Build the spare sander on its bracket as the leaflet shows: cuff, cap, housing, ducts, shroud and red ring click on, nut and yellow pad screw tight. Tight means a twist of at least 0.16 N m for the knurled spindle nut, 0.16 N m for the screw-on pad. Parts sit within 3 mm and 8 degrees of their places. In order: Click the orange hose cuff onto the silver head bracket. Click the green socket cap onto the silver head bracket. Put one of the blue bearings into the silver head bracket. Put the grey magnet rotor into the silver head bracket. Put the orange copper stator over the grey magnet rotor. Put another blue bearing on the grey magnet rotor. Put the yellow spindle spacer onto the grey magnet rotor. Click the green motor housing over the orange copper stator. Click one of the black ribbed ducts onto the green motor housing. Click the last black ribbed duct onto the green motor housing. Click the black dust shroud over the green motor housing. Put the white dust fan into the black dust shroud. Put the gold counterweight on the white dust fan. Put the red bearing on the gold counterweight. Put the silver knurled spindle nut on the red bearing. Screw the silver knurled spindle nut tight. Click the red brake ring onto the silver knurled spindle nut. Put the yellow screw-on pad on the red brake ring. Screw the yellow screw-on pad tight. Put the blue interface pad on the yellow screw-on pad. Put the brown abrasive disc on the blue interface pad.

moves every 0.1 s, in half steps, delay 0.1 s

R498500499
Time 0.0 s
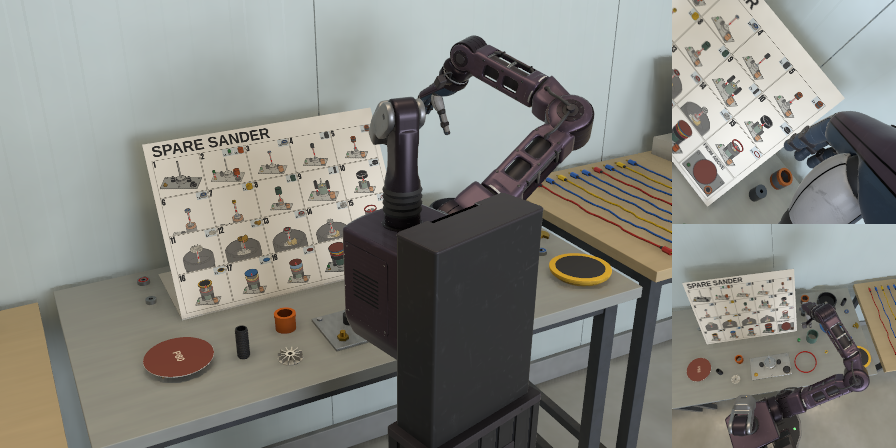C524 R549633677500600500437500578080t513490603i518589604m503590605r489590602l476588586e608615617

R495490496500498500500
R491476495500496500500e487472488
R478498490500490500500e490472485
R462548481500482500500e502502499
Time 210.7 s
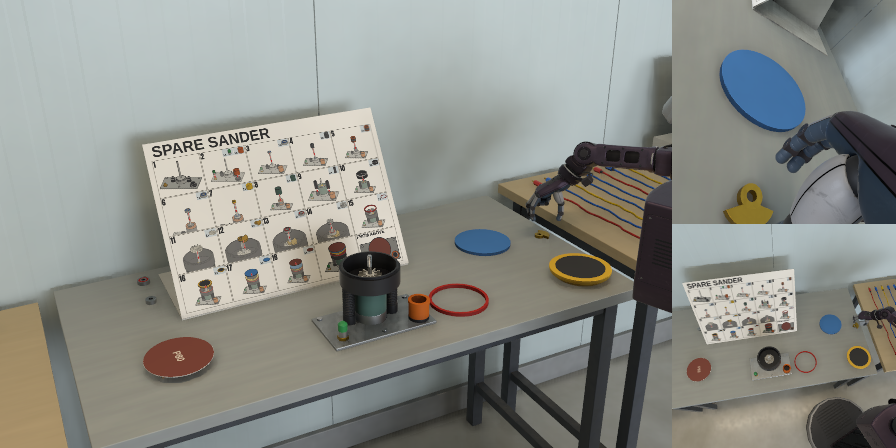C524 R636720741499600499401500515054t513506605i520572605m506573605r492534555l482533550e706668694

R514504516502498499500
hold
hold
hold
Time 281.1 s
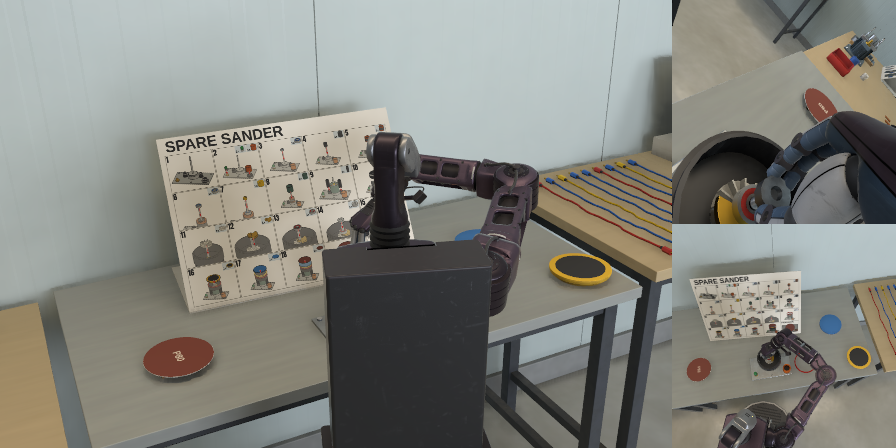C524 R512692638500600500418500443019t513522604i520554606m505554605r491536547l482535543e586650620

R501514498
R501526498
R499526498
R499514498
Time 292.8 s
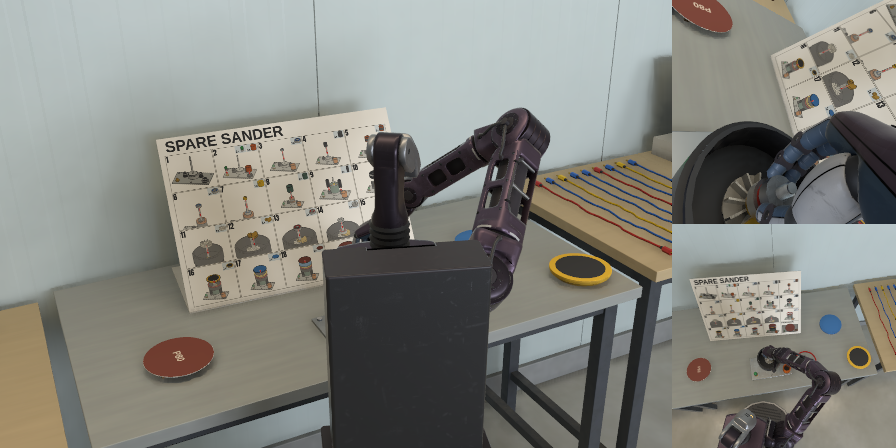C524 R512698637500600500408500538018t513524604i520553605m505556605r492534552l482533546e583617605

R500498500501532498500i499495499r500500498l500501498e475474485
R500498500500534500500r500500498e488488492
R500500500500546500500t500510497m499492497r499500498l500501498e509508505
R498500499500570500500t500512497i499493498m499491497r499501498e529538524
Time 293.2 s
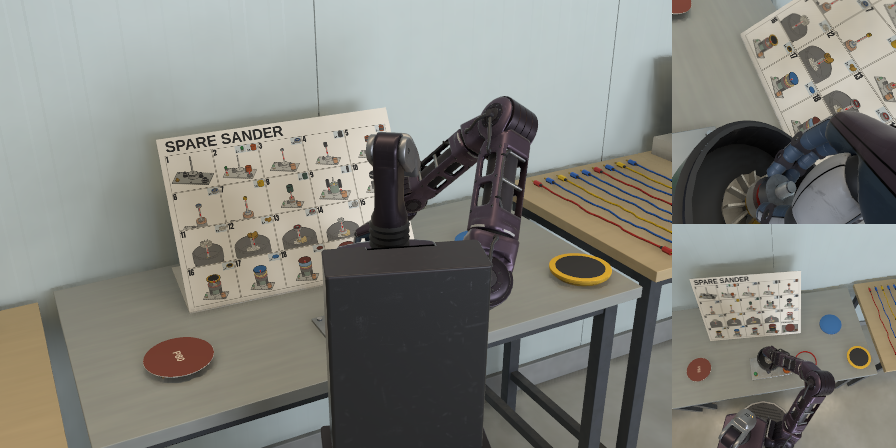C524 R512697637500600500417500555019t513524604i520554605m506557606r492534550l482534544e576610602

R499498502502590501500t500513496m499490496l500501499e526556540
R499498502502608501500t501515495i499492497m500489496e490548545
R499498502502612501500r500501499
R498498499502602501500
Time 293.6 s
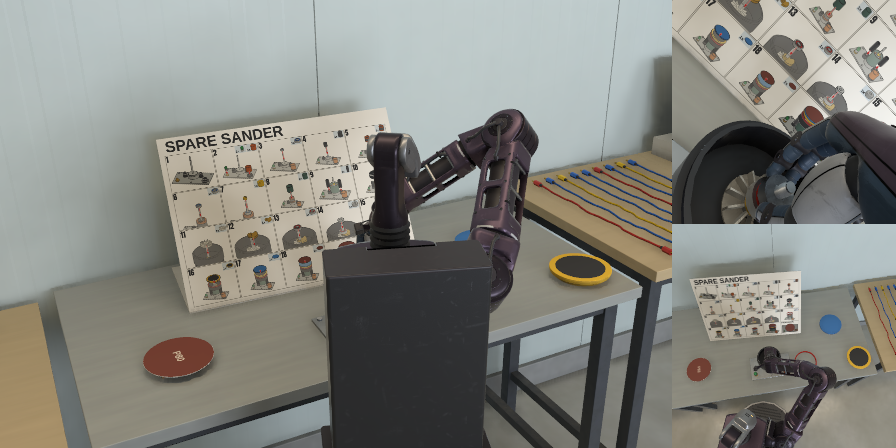C524 R512698637500600500469500595018t514524604i521554605m505556605r491535548l482535543e579618608

R501496498502580501500t499516495i498493498r500501499e421476499
R501496498500548500500
Rt499511497i499496499m499493497r500501500
Rt500512497
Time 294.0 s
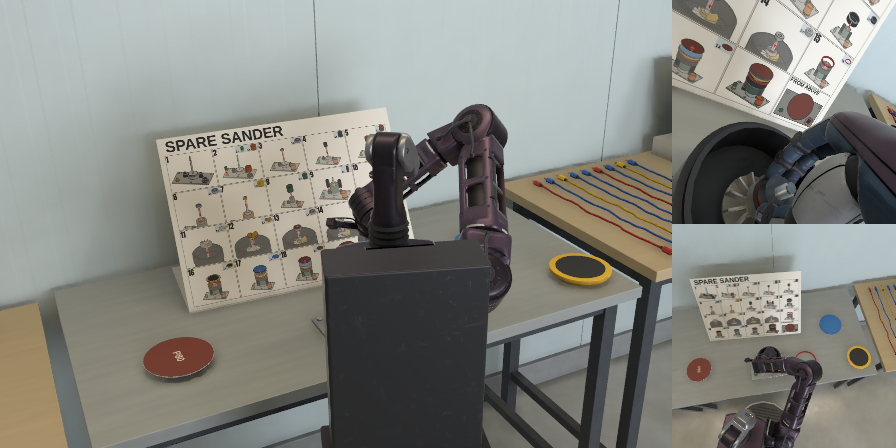C524 R511698638500600500516500599018t513523604i520553605m506556605r491536547l482535543e565616610

hold
Rt500514496i499495498m500491497
R501498498500494500500t500507498i499497499m500496498
R501498498500482500500t499500500i499500500m501500500
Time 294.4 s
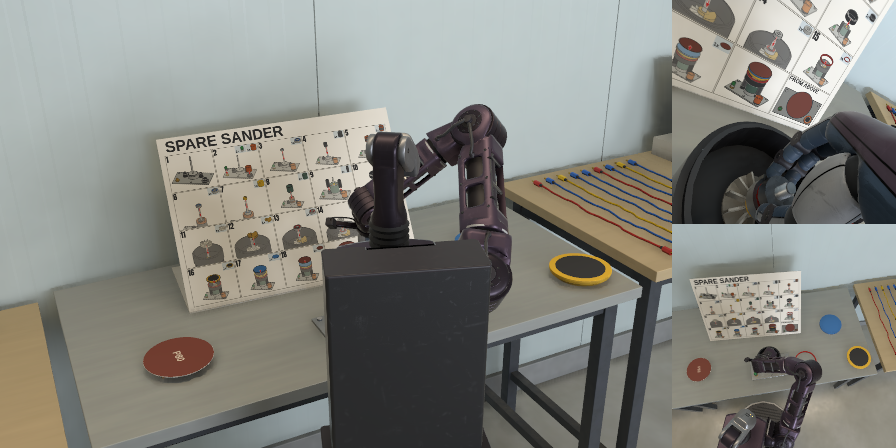C524 R511697638500600500516500599019t513523604i520553605m505556605r492536547l482535543e564616610

R501498498500456500500t500498500i500502500m500502500e541502495
R501498498500422500500t499496500i500504500m500504500
R501498496500396500500
R501500496500386500500e605544496
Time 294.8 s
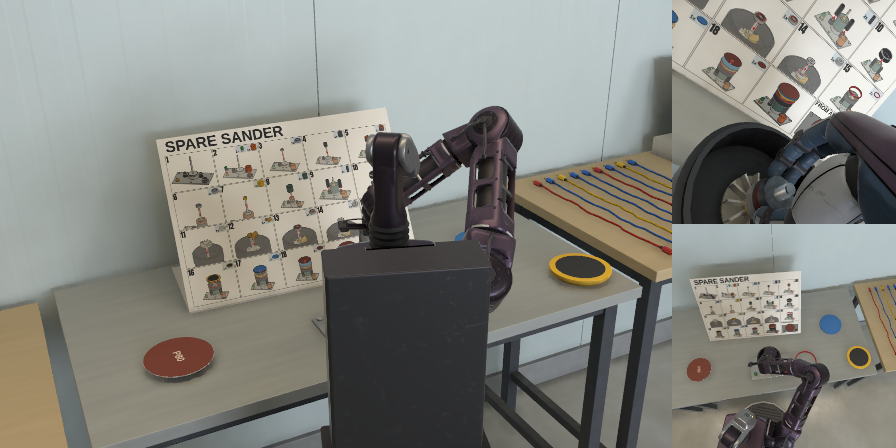C524 R512697638500600500479500598025t513520604i520556605m505559605r492536547l482535543e572617609

R501502498500390500500i500502500r500500501l500500501
R499500498500406500500r500498502l500499502
R496498499500418500500e537528500
R496498499501424502500r500498503l501499502e545566517
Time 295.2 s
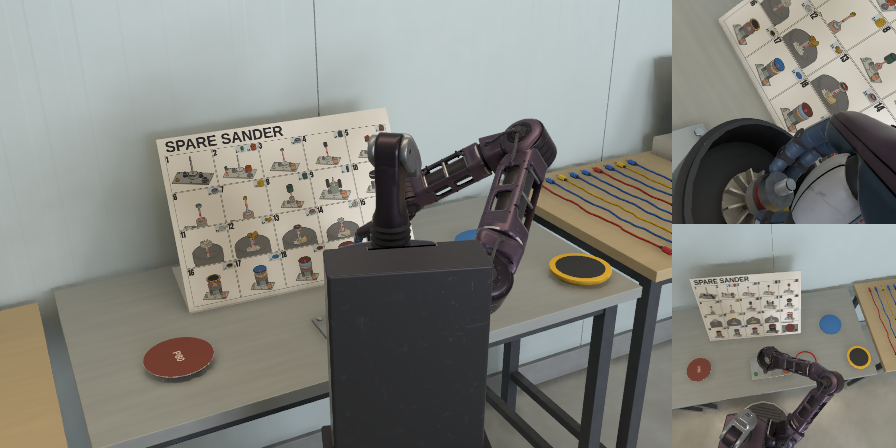C524 R512698637501600500421501561028t512519604i520559605m505560605r492535549l482535544e587623608

R498500499499422502500r500498503l501499503e552604529
R502500501499418502500m500499500r500500505l500500502
R500500500500410500500i500501500r500501503l500500501
R496500499500396500500r500501503l500500501
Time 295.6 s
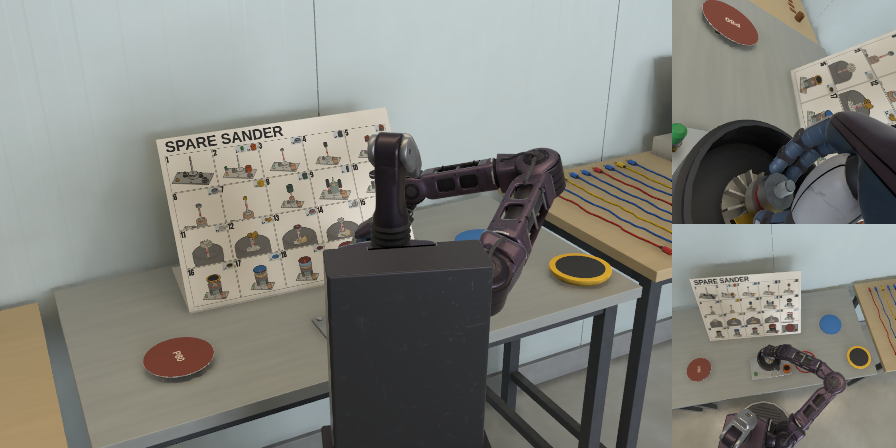C524 R512697638500600500401500512028t512519604i520559605m505560605r492533553l482534547e595639612

R497500497500386500500
R499500498500386500500l500500501e436540538
R499500498500396500500r500500501l500500501e425504531
R497500497500414500500l500500501e426472521
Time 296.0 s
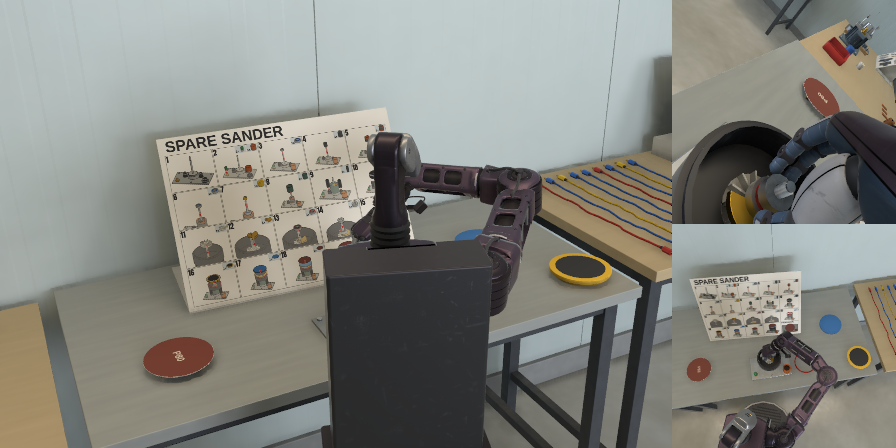C524 R512697638500600500420500440028t512519604i520560605m505559605r492534555l482534548e588652620

R497498497501442498500l500500501e443462509
R498498499502472499500l500500501
hold
hold
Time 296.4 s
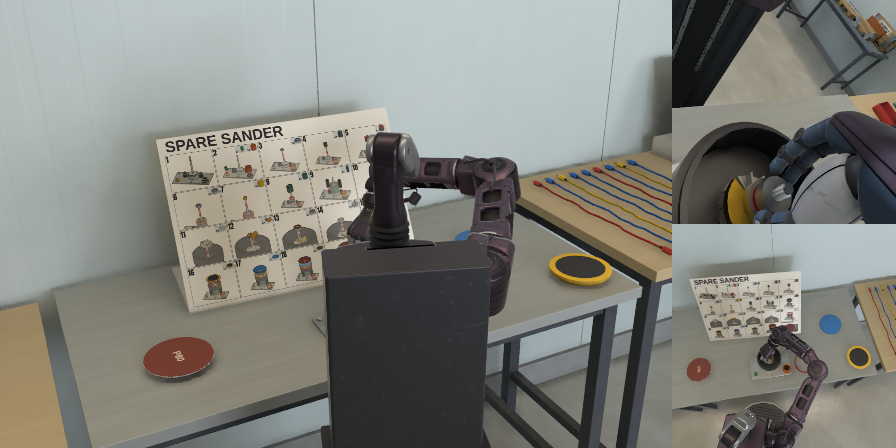C524 R512697637500600500445500417028t512519604i520560605m505559605r492534555l482534549e577647623

Rl501499501
Rt500505500i500496500m500495500
R497500497500502500500
R499500498500504500500i500496500m500495500
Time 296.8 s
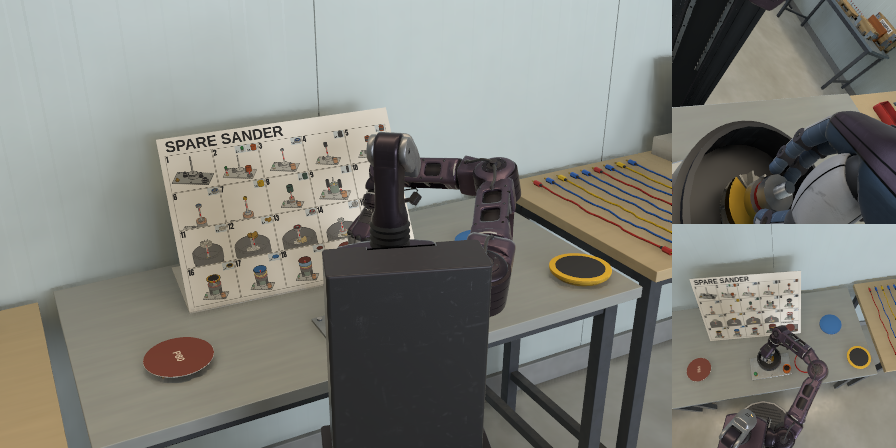C524 R512697638500600500444500417024t512520604i520558605m505557605r492534556l482533550e577647623

R499498496500506500500t500499500i500496500m500497500
R499498496500516500500i500496500m500499499
R499500498500548500500i500496500e537486485
R499500498501582498500
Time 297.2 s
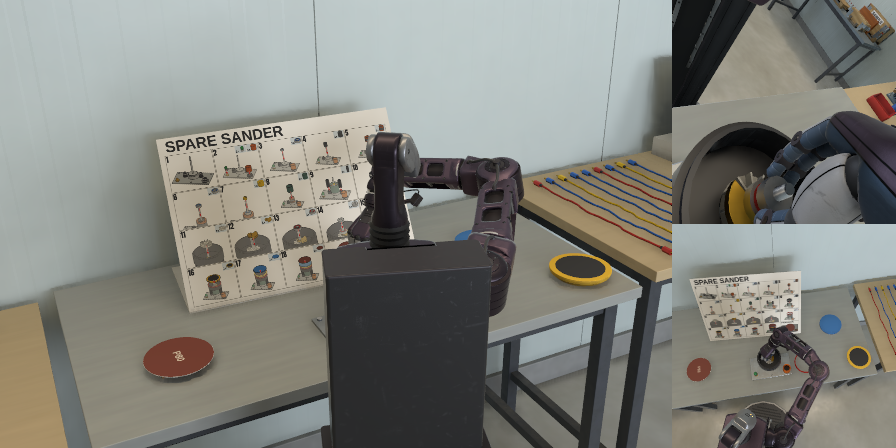C524 R512697637500600500437500422022t512519605i520554605m505555606r492534556l482533550e578647622

R499498498500606500500t501508499i499498499m500495499r500500499l500500499e569458461
R498498499502616501500t501514496i498495498m500491497r500500497l500500498
R498498501502620501500t502519494i498493497m500489496e533410447
R496498499501614502500t501516495i498492497l501500498
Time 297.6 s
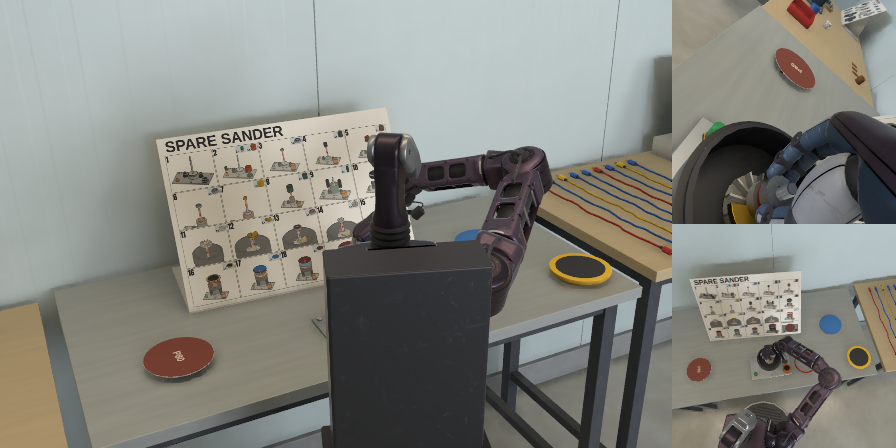C524 R512698637501600500401501483019t513523604i520553605m506556606r492534554l482533549e590640616

R498496499501584502500i499491498m499488496r500500498l501500498e462384450
R498496499501556502500r500500498
R498498499500538500500r500500498l500500498
R500498500500534500500r500500498l500500498e448442471
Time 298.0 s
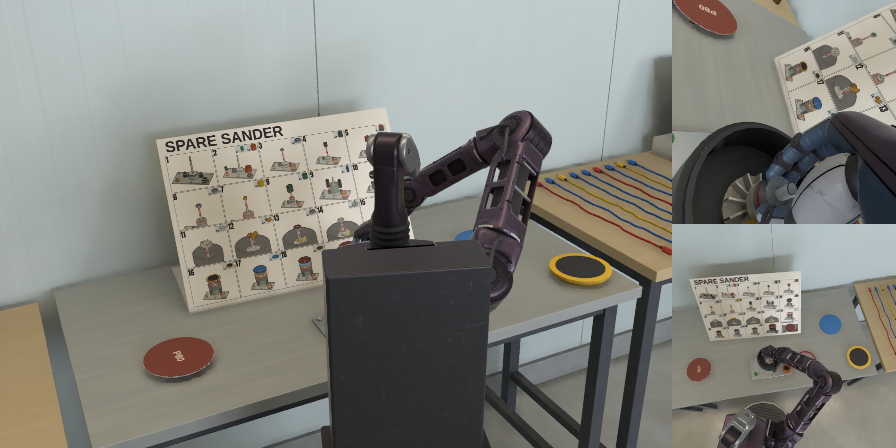C524 R512698637500600500405500533018t513523604i520552605m505555606r492534552l483533547e584619606

R502498501501534498500e462462479
R501498498501534498500r500500498l500501498e479480486
R501500498501542498500e502500499
R501500498500564500500e526530520
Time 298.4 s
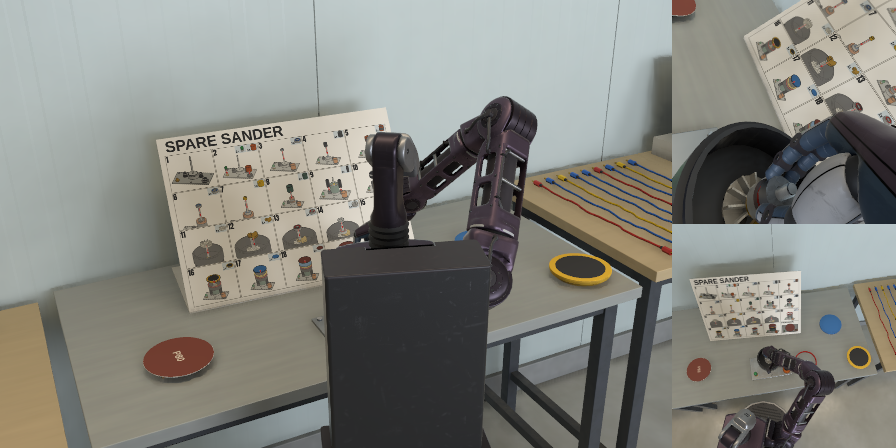C524 R511698637500600500417500556018t513523604i520552605m505555606r492534549l482533544e576610602

R500498500502586501500t500515496r500501499l500501499e529552537
R500496500502602501500e502554544
R500496500502612501500
R500498500502606501500
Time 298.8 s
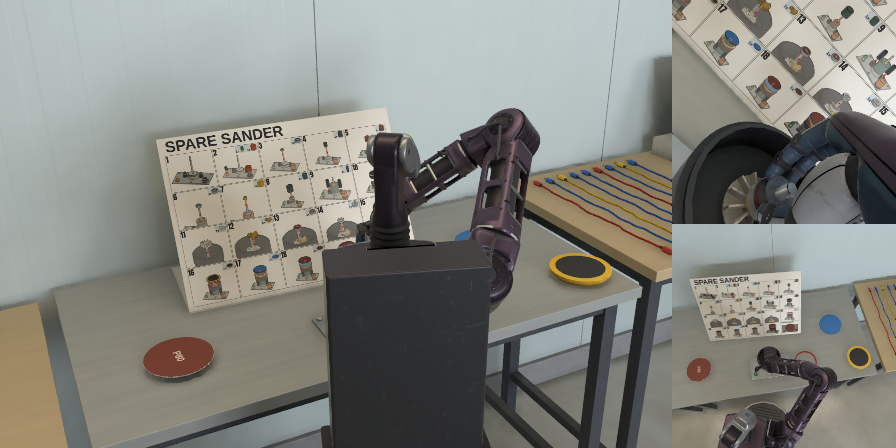C524 R511698637500600499463501593018t513523604i521552605m505556606r492534548l482534543e579618608

R501498498502590499500r499501499l500501499e417482506
R501496496501558498500
Re469486493
R501498496500506500500
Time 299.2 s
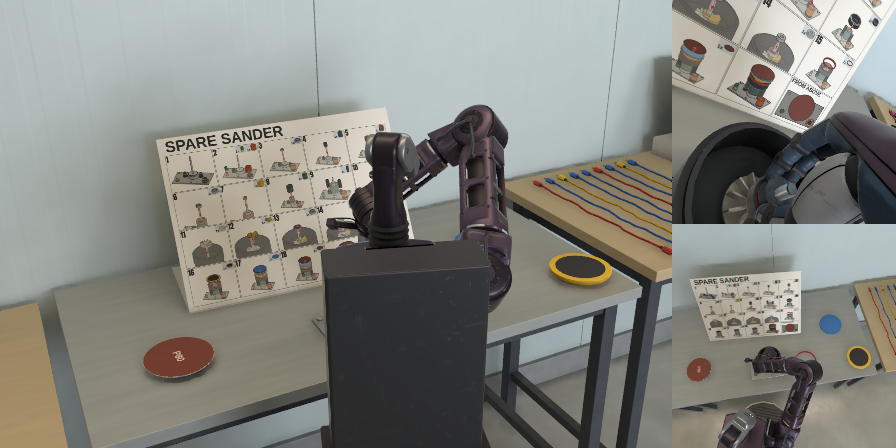C524 R511698638500600500515500599018t513523604i520552605m505555606r491535547l482535543e565616610

hold
hold
R501496496500488500500t500510497i499495498m500492497r500501500
R501496496500470500500t500502500i500499500m500498500r500501500
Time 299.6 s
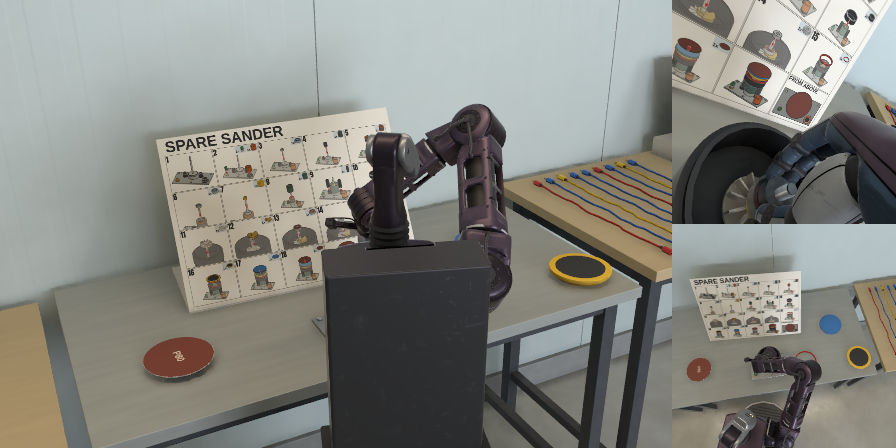C524 R511698638500600500516500599018t513523604i520552605m505555606r491535547l482535542e564616610

R501498496500436500500t500498500i500502500m500502500r500499500
R501498496500406500500t499496500i500503500m500504500r500499500e586518495
R501498496498388499500t499496500i500504500m500505500e605534494
R501500496500386500500m500504500
